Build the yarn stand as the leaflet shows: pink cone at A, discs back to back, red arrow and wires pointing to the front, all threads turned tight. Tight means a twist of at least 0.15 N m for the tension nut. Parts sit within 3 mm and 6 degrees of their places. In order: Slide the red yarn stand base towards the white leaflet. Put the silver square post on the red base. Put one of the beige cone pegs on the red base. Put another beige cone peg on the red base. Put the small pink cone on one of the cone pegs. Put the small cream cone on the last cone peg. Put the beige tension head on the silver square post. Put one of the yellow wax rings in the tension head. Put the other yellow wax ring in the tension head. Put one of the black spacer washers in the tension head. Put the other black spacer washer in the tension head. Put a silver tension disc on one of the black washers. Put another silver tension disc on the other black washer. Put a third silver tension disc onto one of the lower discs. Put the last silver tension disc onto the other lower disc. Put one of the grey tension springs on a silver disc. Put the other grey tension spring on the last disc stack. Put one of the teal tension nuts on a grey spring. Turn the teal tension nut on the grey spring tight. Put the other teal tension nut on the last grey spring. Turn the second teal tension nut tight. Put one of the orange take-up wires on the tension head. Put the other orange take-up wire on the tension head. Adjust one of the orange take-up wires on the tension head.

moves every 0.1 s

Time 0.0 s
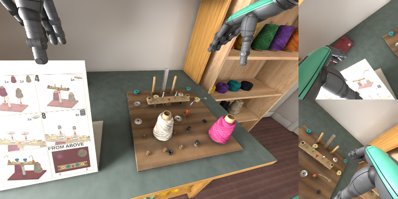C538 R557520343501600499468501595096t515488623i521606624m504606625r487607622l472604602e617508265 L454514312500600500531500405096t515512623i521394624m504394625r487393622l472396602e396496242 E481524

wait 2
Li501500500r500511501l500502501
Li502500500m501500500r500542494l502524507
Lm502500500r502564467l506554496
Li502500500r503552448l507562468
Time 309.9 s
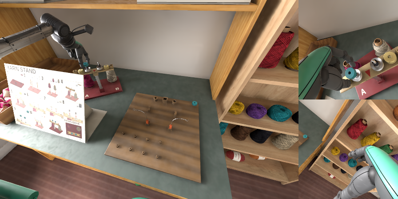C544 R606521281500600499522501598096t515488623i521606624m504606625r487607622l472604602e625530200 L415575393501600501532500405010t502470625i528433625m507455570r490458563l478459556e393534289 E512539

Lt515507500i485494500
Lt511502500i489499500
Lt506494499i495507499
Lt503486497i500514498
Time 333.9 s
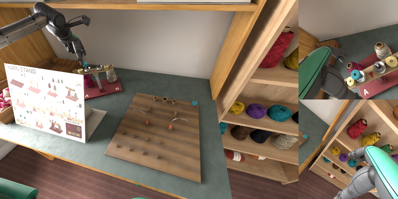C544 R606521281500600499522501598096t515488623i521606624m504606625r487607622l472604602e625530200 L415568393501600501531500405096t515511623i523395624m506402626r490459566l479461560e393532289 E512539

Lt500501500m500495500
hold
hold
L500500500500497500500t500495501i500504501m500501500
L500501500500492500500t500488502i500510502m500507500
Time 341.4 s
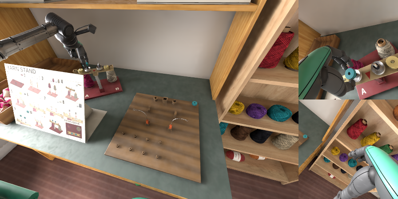C544 R606521281500600499522501598096t515488623i521606624m504606625r487607622l472604602e625530200 L415576394499600500539500408032t512476624i525429625m506428625r490458557l478459552e395534291 E512539

Lt502503500m500499500r500501504l501501503
L500499499m500501500r500503504l501501506
L500494499t501500501r500502503
L501488499r500501503l500501504
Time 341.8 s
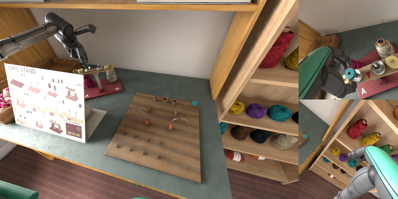C544 R606521281500600499522501598096t515488623i521606624m504606625r487607622l472604602e625530200 L415575394499600500539500408037t514479624i524427625m506427625r490461562l479461557e395534291 E512539

L507483499r500500502l500500502
L516482497
L530485494500502500500r500499501
L542489492500504500500r500499501e507493506
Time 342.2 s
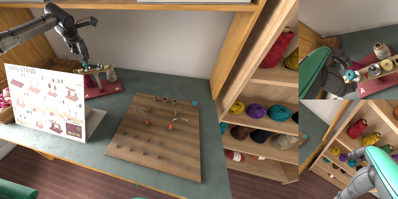C544 R606521281500600499522501598096t515488623i521606624m504606625r487607622l472604602e625530200 L421568392499600500538500407037t514479624i524427625m506427625r490461565l479461559e396533292 E512539

L551494490500507500500r500499501
L555498489500511500500
L557503488499514500500r500500501
L557506489499516500500
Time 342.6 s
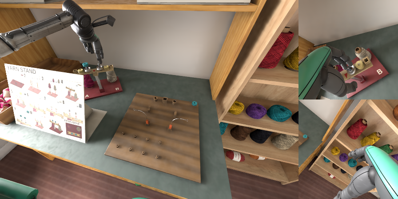C544 R606521281500600499522501598096t515488623i521606624m504606625r487607622l472604602e625531201 L442568388499600500525500403037t514479624i524427625m506427625r490460566l479461559e399532295 E512539

L556508489500518500500e511500509
L556508489500520500500e511500508
L556508488500521499500e513500509
Re501502502 L556510488500522499500
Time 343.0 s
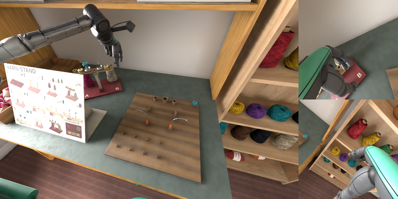C544 R606521281500600499522501598096t515488623i521606624m504606625r487607622l472604602e625530200 L462570384498600500502500400037t514479624i524427625m506427625r490460566l479461559e404532298 E512539

L555511489500522499500
L555512489500522500500
L555511489500522500500
L555513489500522500500e524505512
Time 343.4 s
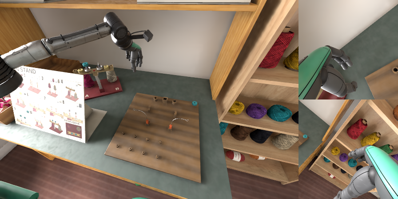C544 R606521281500600499522501598096t515488623i521606624m504606625r487607622l472604602e625530200 L487575378499600500469500405037t514479624i524427625m506427625r490460566l479461559e412534303 E512539

L555514489500521499500e526504512
L555514489500519499500
L554515489500518500500
L554515489500516500500
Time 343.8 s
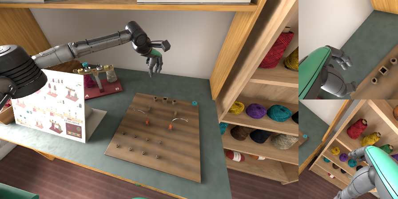C544 R606521281500600499522501598096t515488623i521606624m504606625r487607622l472604602e625530200 L506580374499600500447499415037t514479624i524427625m506427625r490460566l479461559e424537307 E512539

L554516489500514499500
L553517489500511499500e537507507
L549519490501507499500e536506505
L542518492501503500500
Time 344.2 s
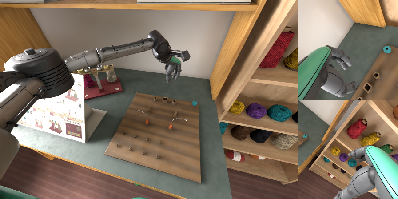C544 R606521281500600499522501598096t515488623i521606624m504606625r487607622l472604602e624530200 L530588369499600500431499427037t514479624i524427625m506427625r490460566l479461559e439540310 E512539

L529516494
L516513496
L505508499
hold
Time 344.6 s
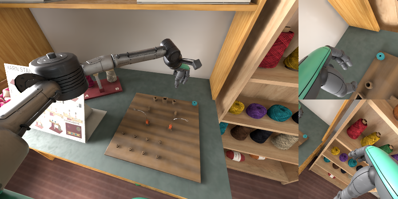C544 R606521281500600499522501598096t515488623i521606624m504606625r487607622l472604602e624530200 L538594367499600500431499428037t514479624i524427625m506427625r490460566l479461559e446542310 E512539

hold
hold
hold
B500501496
B499506482
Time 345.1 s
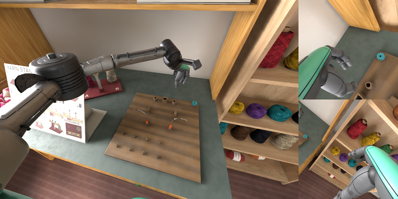C544 R606521281500600499522501597096t515488623i521606624m504606625r487607622l472604602e624530200 L538594367499600500431500428037t514479624i524427625m506427625r490460566l479461559e446542310 E512539

B499512464
B499518447
B499521437
B499523432
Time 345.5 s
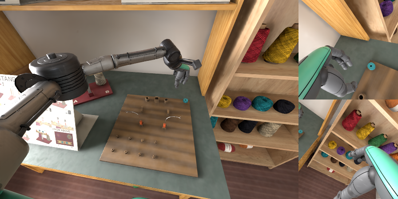C544 R606521281500600499522501598096t515488623i521606624m504606625r487607622l472604602e623530197 L538594367499600500431500428037t514479624i524427625m506427625r490460566l479461559e447542312 E512539

L500500500 B499521436
B499518446
B499512462
B500506481
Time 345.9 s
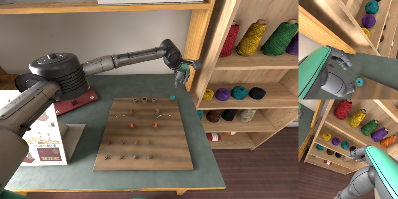C544 R606518284500600500521500598096t515488623i521606624m504606625r487607622l472604602e624527202 L537590370499600500432500427037t514479624i524427625m506427625r490460566l479461559e446539313 E512539

hold
hold
hold
hold
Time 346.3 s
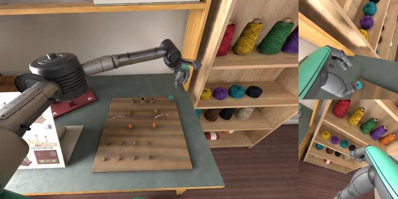C544 R606518284500600499521501598096t515488623i521606624m504606625r487607622l472604602e624527203 L537591370499600500432500427037t514479624i524427625m506427625r490460566l479461559e445539312 E512539

hold
E508500
E532499
E564499
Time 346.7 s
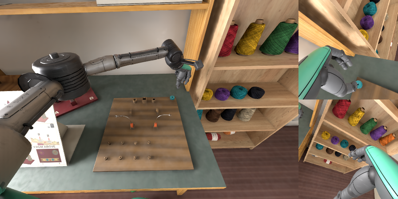C544 R606518283500600499522501597096t515488623i521606624m504606625r487607622l472604602e624527202 L539590370499600500431500428037t514479624i524427625m506427625r490460566l479461559e446539313 E514539

E589498
E593498
E572499
hold
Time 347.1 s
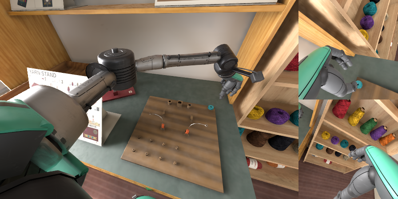C543 R619518245500600499553501585096t515488623i521606624m504606625r487607622l472604602e610526163 L583590349499600500411500454037t514479624i524427625m506427625r490460566l479461559e477539325 E534538

hold
hold
hold
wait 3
Lt500502500i499498501m500501500
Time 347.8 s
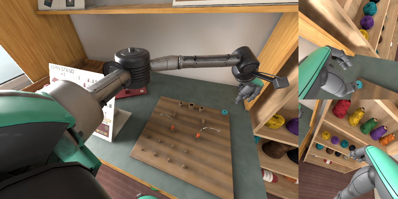C542 R621518235500600500561501579096t515488623i521606624m504606625r487607622l472604602e604527153 L595591342500600501407500463037t514479624i524427625m506427625r490460566l479461559e488539328 E537538

Lt500509501i498489502m499511494
Lt500521501i495478501m499524477
Lt501528499i495473499m500527458
Lt501525498i494478497m500518460
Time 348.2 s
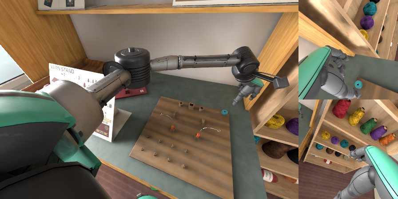C542 R621518235500600500561501579096t515488623i521606624m504606625r487607622l472604602e604527153 L595591342500600501407500463059t515502625i519401626m505455593r490460566l479461559e488539328 E537538

Li498488497m501506476
Li497496498m501502491
Lm500500495
Lm500499496
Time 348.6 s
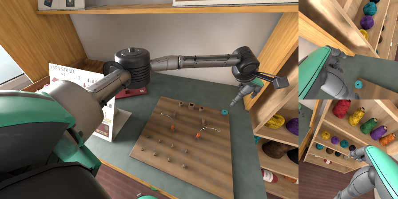C542 R621518235500600500561501579096t515488623i521606624m504606625r487607622l472604602e604527153 L595591342500600501407500463071t515512623i516395624m506458577r490460566l479461559e488539328 E537538

hold
L500497500t500488502i500512502
L499492501t500483502i500518502
L498494504500497500500t500483501i500517501
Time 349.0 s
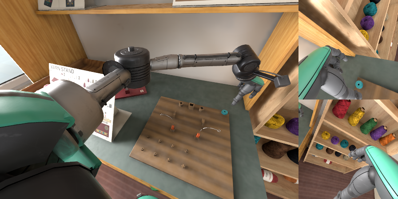C542 R621518235500600500561501579096t515488623i521606624m504606625r487607622l472604602e604527153 L595589342500600501407500463052t515500625i515408625m506456574r490460566l479461559e487539329 E537538

L497503509500493500500t500488500i500513500
L496516513500488500500t500489500i500513500
L496524514500481500500t500487500i500513500
L496528513500476500500t500493500i500504500
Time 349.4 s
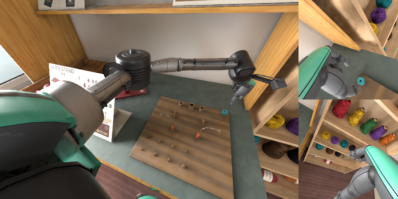C542 R621518235500600500561501579096t515488623i521606624m504606625r487607622l472604602e604527153 L594596347499600500416500445030t515485625i515424625m506456574r490460566l479461559e488540328 E537538

L496530511500474500500t501484498i501512498m500500498r500499498l500500498
L496531509500475500500t499500500i500502500m500500501r500499500l501500500
L497532508501477500500t499498500m500500501
L498529506501483500500t500494499i500507499m500501500r500501500l501500500e512510491
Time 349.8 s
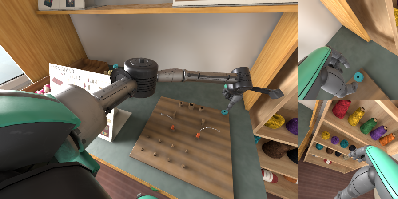C542 R621518235500600500561501579096t515488623i521606624m504606625r487607622l472604602e604527153 L592607350499600500436499423023t515480624i516427625m506456574r490459566l479461559e492545325 E537538

L499523504501491500500t500499500i499499500m500500501r500501500l500500501e508507494
L500514502t500501500m500500501
L499507501500499500500m500499501
hold
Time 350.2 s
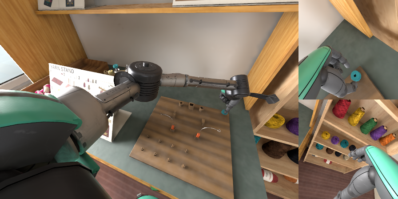C542 R621518235500600499561501579096t515488623i521606624m504606625r487607622l472604602e603527153 L592613351499600500443500418022t515479624i515427625m506456575r490460566l479461560e494548324 E537538

hold
hold
L500503500
L500507500
L500512500
